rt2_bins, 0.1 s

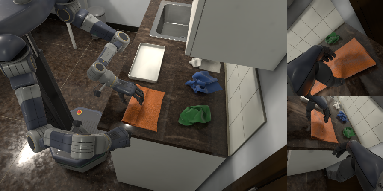R 507 -333 1002, 5 7 -100, 56 82 9, 50, tips 15 14 124, 24 79 125, 6 79 125, -10 40 66, -22 39 60. L 499 -88 956, 31 0 -95, -95 -1 -31, 68, tips 15 -6 125, 21 -91 125, 4 -88 125, -12 -89 122, -28 -91 109. Base. Camera 658 -655 1761, -11 61 -79, 97 23 3

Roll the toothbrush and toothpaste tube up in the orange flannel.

0 128 128 128 128 128 128 123 128 128 128 128 128 128 128 128 128 128 128 128 128 128 128 128 128 127 128 128 128 74 128 128 128 128 128 128 128 128 128 128 128 128 128 128 128 128 128 128
